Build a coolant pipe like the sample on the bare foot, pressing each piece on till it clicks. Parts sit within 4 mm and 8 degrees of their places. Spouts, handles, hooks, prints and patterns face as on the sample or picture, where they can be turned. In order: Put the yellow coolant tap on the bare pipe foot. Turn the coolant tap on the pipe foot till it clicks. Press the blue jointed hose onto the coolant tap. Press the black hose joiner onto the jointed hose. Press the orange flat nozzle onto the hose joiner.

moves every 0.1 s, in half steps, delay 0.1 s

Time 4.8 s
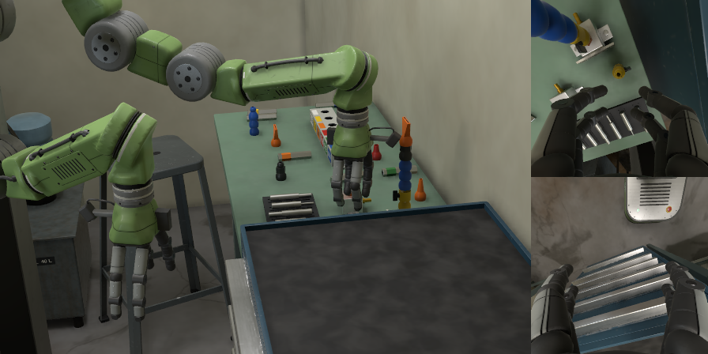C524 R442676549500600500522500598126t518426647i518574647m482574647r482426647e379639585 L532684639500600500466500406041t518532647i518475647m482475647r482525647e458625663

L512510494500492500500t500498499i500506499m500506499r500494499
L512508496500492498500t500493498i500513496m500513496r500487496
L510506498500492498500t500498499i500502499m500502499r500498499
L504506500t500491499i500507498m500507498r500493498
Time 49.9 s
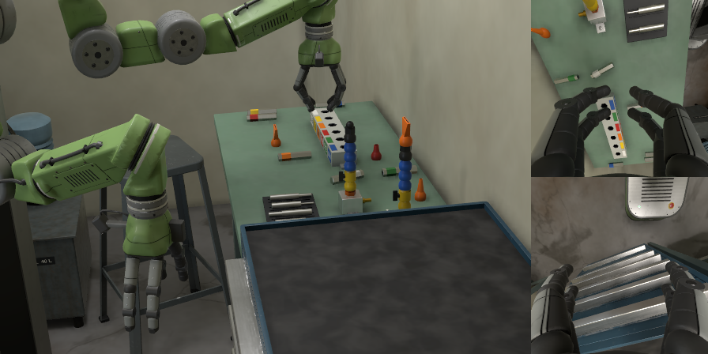C524 R447679546500600500522500598126t518426647i518574647m482574647r482426647e383639583 L520663717500600500400500508026t518521646i518479647m482479646r482521646e448616695

L457542590502490500500
L455542590502490500500
L455542590502490500500
L457542590502490500500
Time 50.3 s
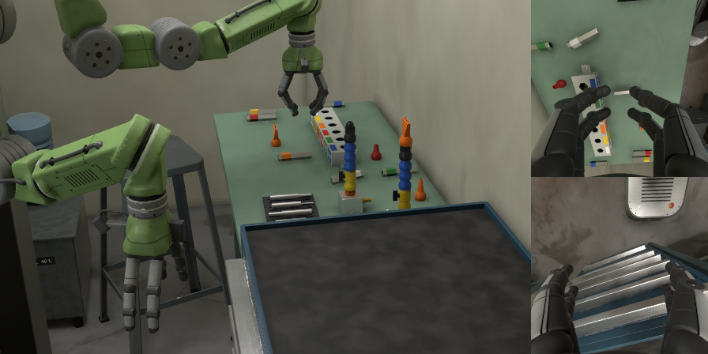C524 R447679546500600500522500598126t518426647i518574647m482574647r482426647e383639583 L511673737499600499400499499026t518521646i518479647m482479646r482521646e443621702

L457542588502492498500
L455540588502492498500
L455540588502492500500
L457538586502492500500
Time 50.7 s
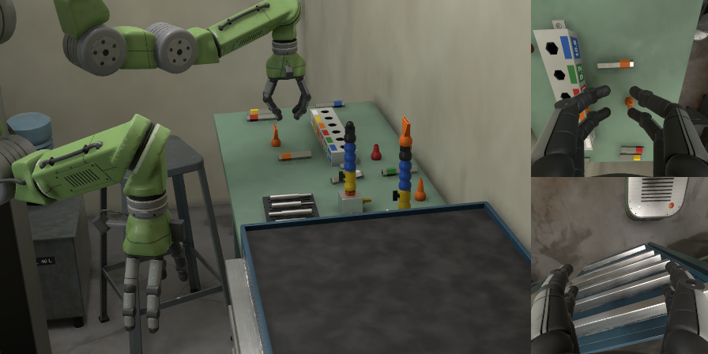C524 R447679546500600500522500598126t518426647i518574647m482574647r482426647e383639583 L502682756500600500400500493026t518521646i518479647m482479646r482521646e440626710

L461532573500494500500
L470522555500496500500
L483510527
L494500506
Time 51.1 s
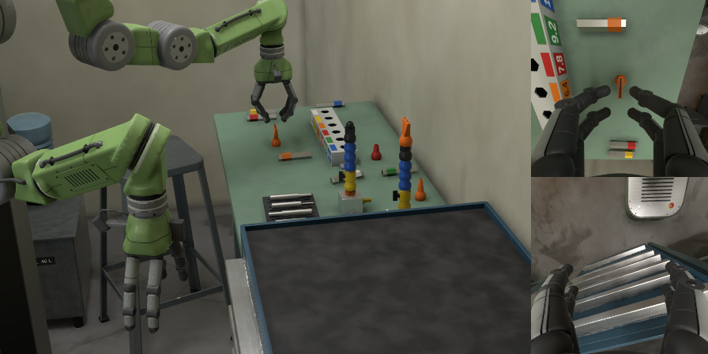C524 R447679546500600500522500598126t518426647i518574647m482574647r482426647e383639583 L494689771500600499401499489026t518521646i518479647m482479646r482521646e439627718

hold
hold
L498498498
hold
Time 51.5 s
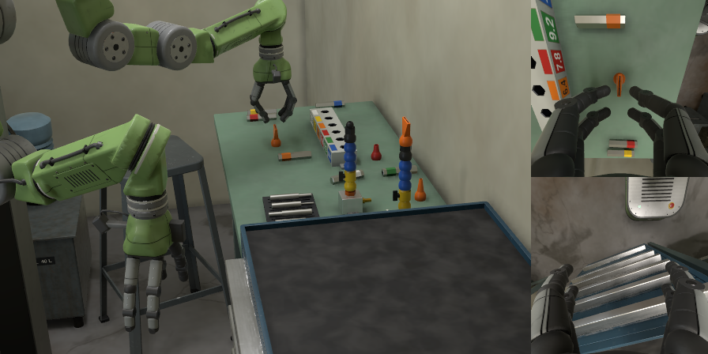C524 R447679546500600500522500598126t518426647i518574647m482574647r482426647e383639583 L494689771500600500401500489026t518521646i518479647m482479646r482521646e439627718

hold
Le498510498
hold
hold
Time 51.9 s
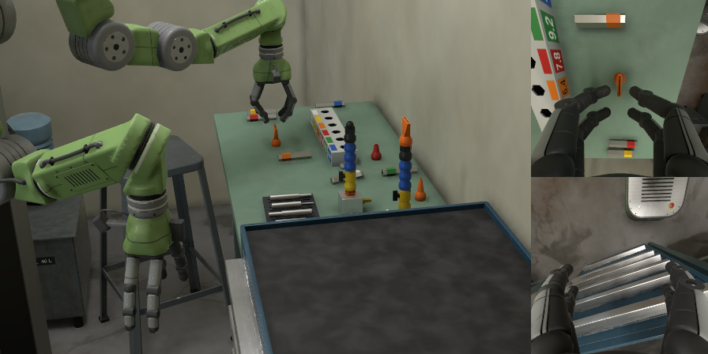C524 R447679546500600500522500598126t518426647i518574647m482574647r482426647e383639583 L494689771500600500401500489026t518521646i518479647m482479646r482521646e439627718

hold
L496516498t500498500i500503500m500502500r500498500
L496534498t500495500i500505500m500504500r500495500
L498542498i500505500
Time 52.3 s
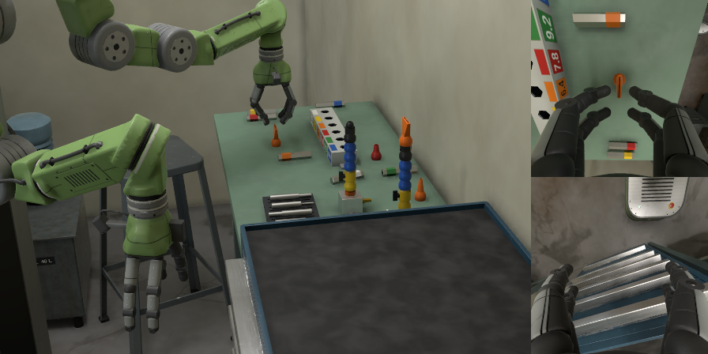C524 R447679546500600500522500598126t518426647i518574647m482574647r482426647e383639583 L494691771499600499401499489023t518520646i518481647m482480646r482520646e439628718

L498538498502500498500t500496500i500505500m500504500r500495500
L498524498t500496500i500505500m500504500r500495500
L498506498t500496500i500505500m500504500r500495500
Lt500496500i500505500m500504500r500495500
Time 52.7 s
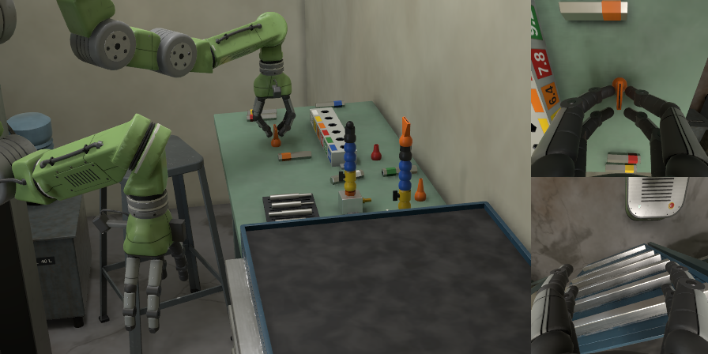C524 R447679546500600500522500598126t518426647i518574647m482574647r482426647e383639583 L494698771500600500401500489012t518514646i518487647m482485646r482514647e438631718

Lt500496500i500505500m500504500r500495500
Lt500498500i500502500m500504500r500495500
Lt500501500i500500499m500504500r500495500
Li500500499m500504500r500495500
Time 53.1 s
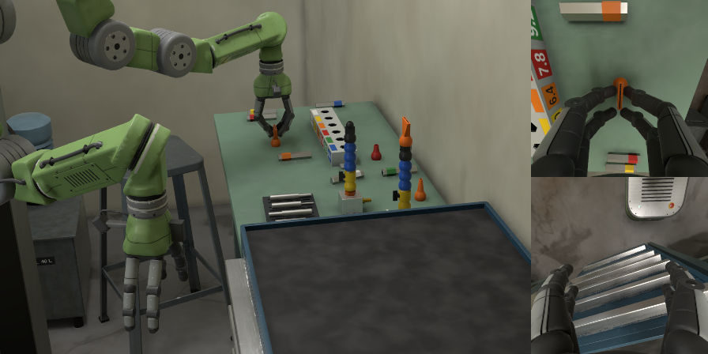C524 R447679546500600500522500598126t518426647i518574647m482574647r482426647e383639583 L494698771500600500401500489007t518512647i518489647m482489646r482508647e438631718

Lm500505500
L498494498m500505500
L498476498t500496498i500505498m500504498r500495497
L498456496t500490496i500514494m500512493r500486493
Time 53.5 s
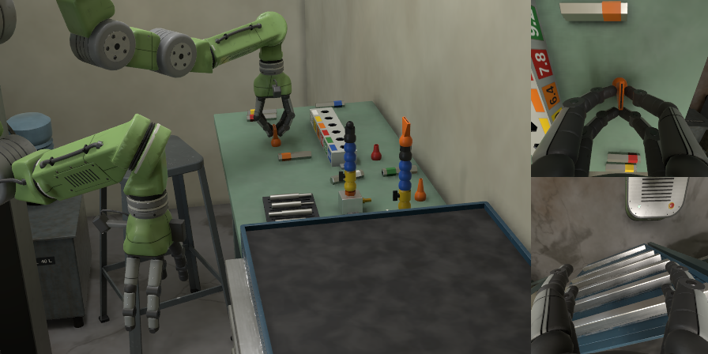C524 R447679546500600500522500598126t518426647i518574647m482574647r482426647e383639583 L494697771500600500401500489008t518513647i518489647m482493647r482506647e438631718

L503442486500500500500t500484494i500521490m500520489r500478488
L509438470t500484493i500522489m500522488r500477487
L518436451
L527434433i500522489
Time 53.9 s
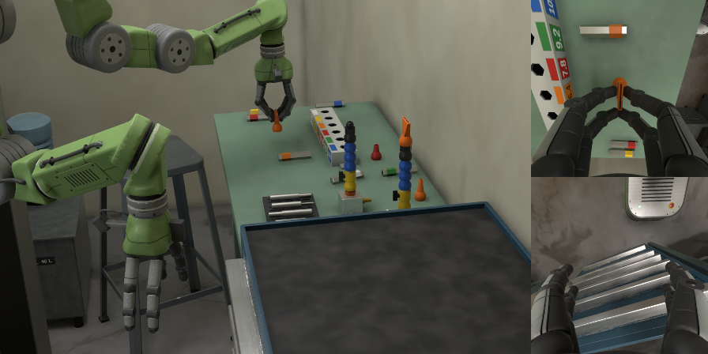C524 R447679546500600500522500598126t518426647i518574647m482574647r482426647e383639583 L496685767500600501401500489004t518510646i518490646m482493646r482504646e438628716

L529436421e509482468
L531440417e511482466
L533444415e513480468
L533448415
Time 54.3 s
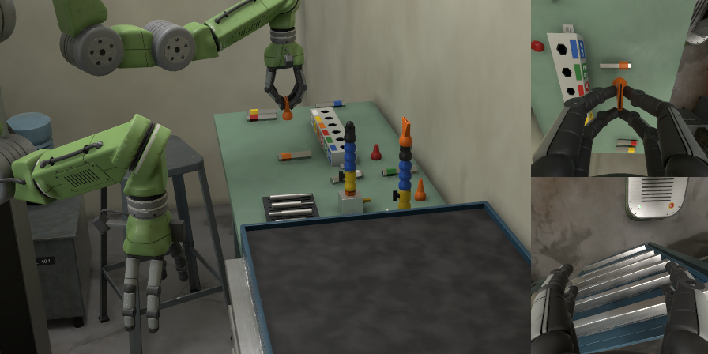C524 R447679546500600500522500597126t518426647i518574647m482574647r482426647e383638583 L503672750500600501401500489004t518510646i518491646m482493646r482504646e439624708

L531452413
L533452413
L533452411
L533454411
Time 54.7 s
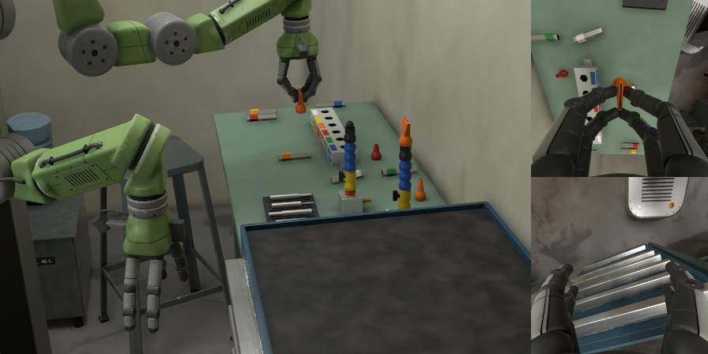C524 R447679546500600500522500598126t518426647i518574647m482574647r482426647e383638583 L511662731500600501401500489004t518510646i518491646m482493646r482504646e441618701

L533458409
L535460409
L535462409
L535464409
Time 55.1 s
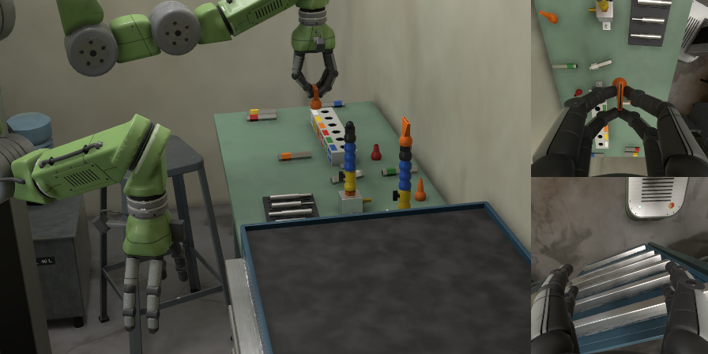C524 R447679546500600500522500598126t518426647i518574647m482574647r482426647e383638583 L519653712500600501401500489004t518510646i518491646m482493646r482504646e445611694

L535468407
L533472407
L533476407498498500500e535480465
L533478409e537482465
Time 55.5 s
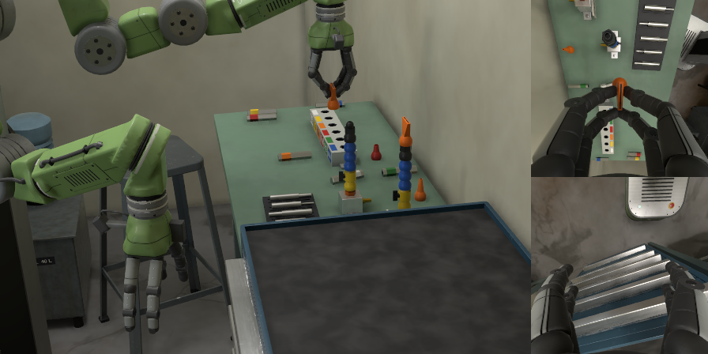C524 R447679546500600500522500598126t518426647i518574647m482574647r482426647e383638583 L527647691500600501401500489004t518510646i518491646m482493646r482504646e451604687

L529486425e529484469
L520490443e521486477
L509494470e511494486
L500496492e504500496
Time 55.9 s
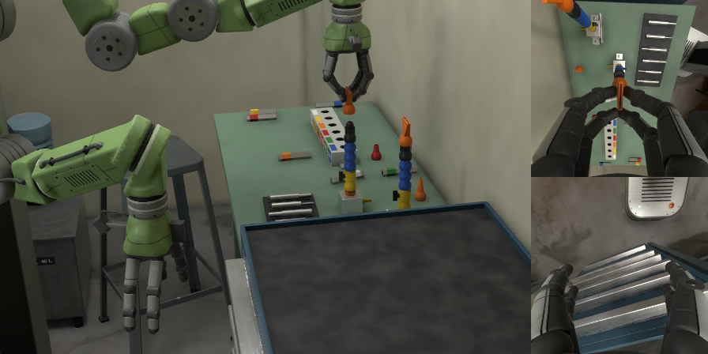C524 R447679546500600500522500598126t518426647i518574647m482574647r482426647e383638583 L533644676499600500401499488004t518510646i518491646m482493646r482504646e457600680

hold
L496500502
hold
hold
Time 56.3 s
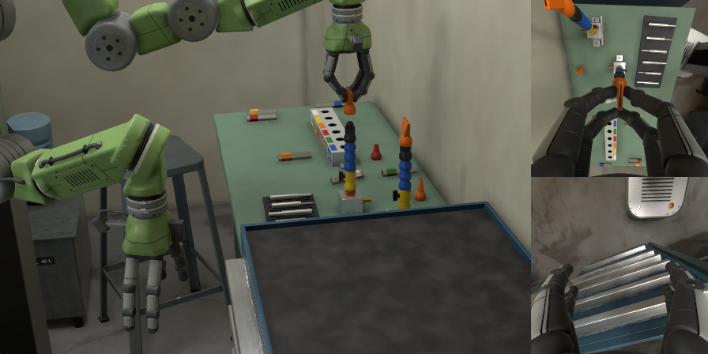C524 R447679546500600500522500598126t518426647i518574647m482574647r482426647e383638583 L532644676500600500401500488004t518510646i518491646m482493646r482504646e458600679

L498514502
L498528502500502500500
L498532502
L498530502
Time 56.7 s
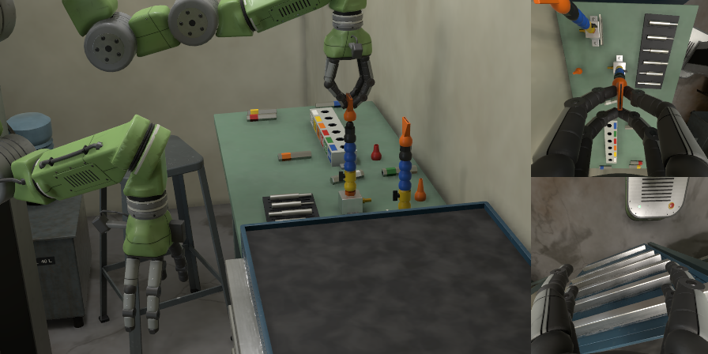C524 R447679546500600500522500598126t518426647i518574647m482574647r482426647e383638583 L533648676499600500401500489004t518510646i518491646m482493646r482504646e458602680

L496528500
L494526500500500498500
L494530500
L494538502
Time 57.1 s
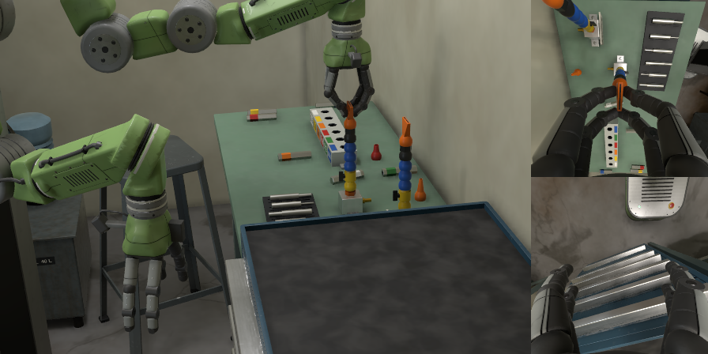C524 R447679546500600500522500598126t518426647i518574647m482574647r482426647e383638583 L533652676501600500401501489003t518510646i518490646m482493646r482504646e457606680

L494538502
hold
hold
L498520500t500490496i500518493m500516492r500483491
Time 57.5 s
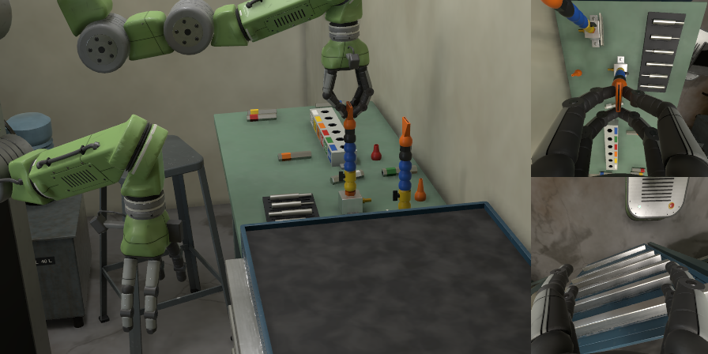C524 R447679546500600500522500598126t518426647i518574647m482574647r482426647e383638583 L532653676503600499401502489003t518509644i518489645m482493646r482504646e456607680

L498506500t500497499i500506499m500506498r500494498
L500498500t500501500i500500501m500499500r500501500
L500492500i500499500m500499500r500501500
L498490500t500501499i500498499m500498499r500502499
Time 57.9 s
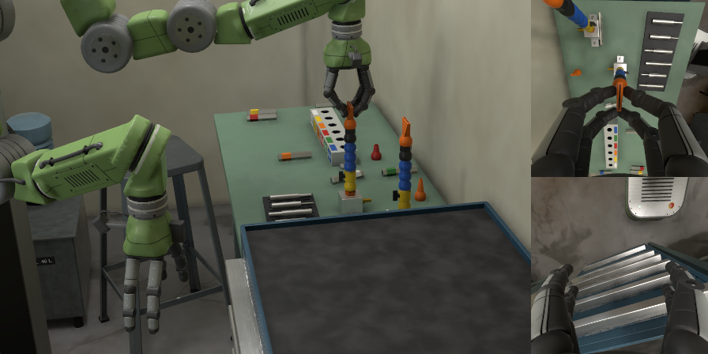C524 R447679546500600500522500598126t518426647i518574647m482574647r482426647e383638583 L533652677500600499401500489006t518511645i518489646m482492646r482505647e457606680

L496488500t500501499i500497499m500498499r500502499
L496470500t500505500i500494500m500493500r500507500
L496454502t500513501i500488502m500486501r500517501
L489450516t500517502i500483502m500482501r500521501
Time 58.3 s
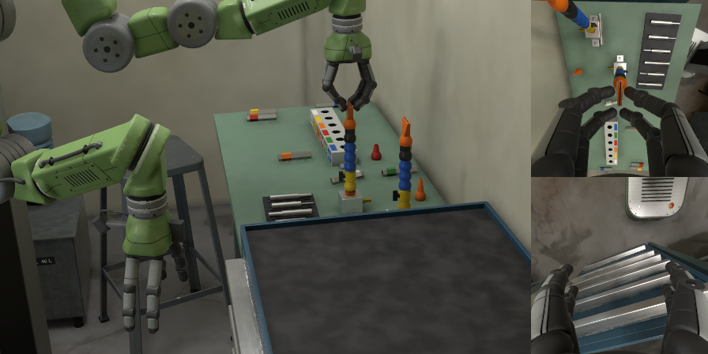C524 R447679546500600500522500598126t518426647i518574647m482574647r482426647e383638583 L533648676500600500401500489014t518515645i518485645m482488646r482510646e457603680

L481456531t500519501i500480501m500480500r500522500
L466470559t500519501i500480500m500480500r500521500
L453484580t500519500i500480500m500480500r500520500
L447496590i500485500m500485500r500516500
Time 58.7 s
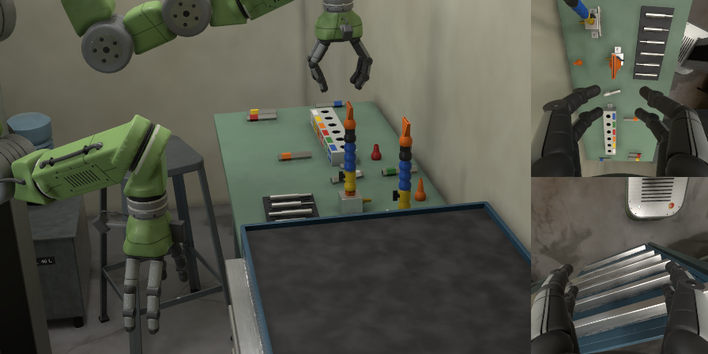C524 R447679546500600500522500598126t518426647i518574647m482574647r482426647e383638583 L528640686501600500401501489060t518539647i518462647m482465647r482535647e454598683

L449504588t500506500i500492500
L459508573i500498500
L470508553m500498500e485514519
L483504527e496510510
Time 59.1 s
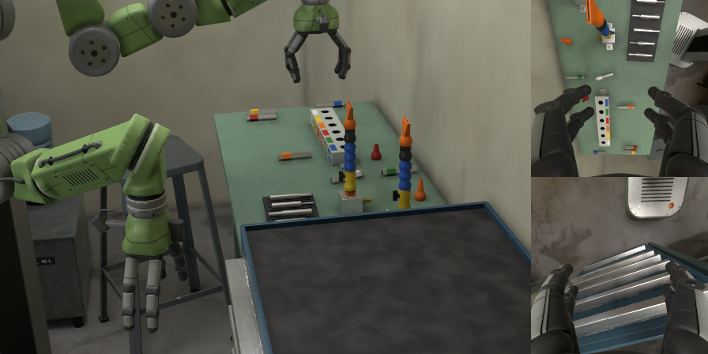C524 R447679546500600500522500598126t518426647i518574647m482574647r482426647e383638583 L518641703501600499401501489080t518548647i518452647m482453647r482548647e446601690

Le502502502
hold
hold
hold
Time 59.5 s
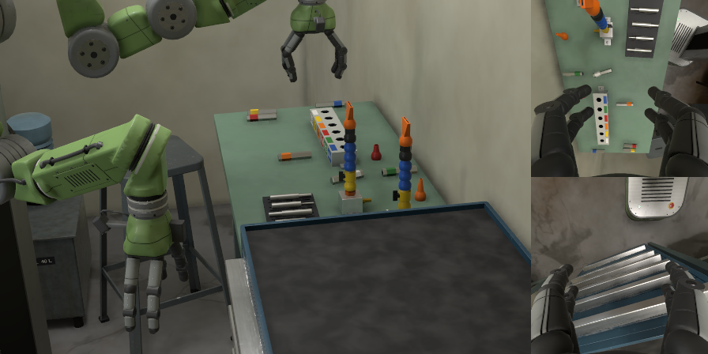C524 R447679546500600500522500598126t518426647i518574647m482574647r482426647e383638583 L517641705500600500401500489080t518548647i518452647m482452647r482548647e445602691

hold
hold
hold
hold
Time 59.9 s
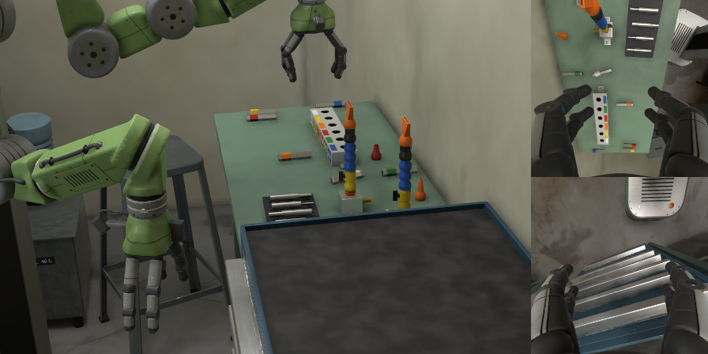C524 R447679546500600500522500598126t518426647i518574647m482574647r482426647e383638583 L517641705500600500401500489080t518548647i518452647m482452647r482548647e445602691

hold
hold
hold
hold
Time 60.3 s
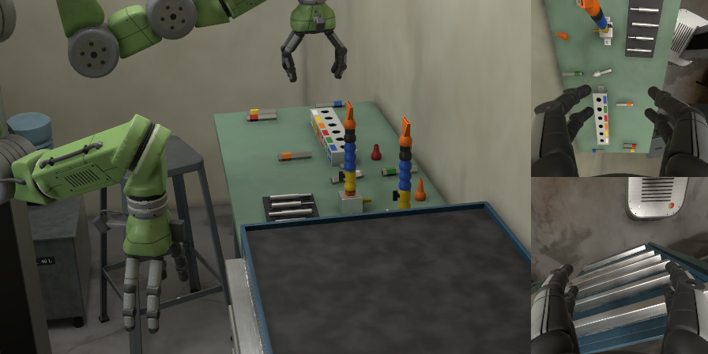C524 R447679546500600500522500598126t518426647i518574647m482574647r482426647e383638583 L517641705500600500401500489080t518548647i518452647m482452647r482548647e445602691

done
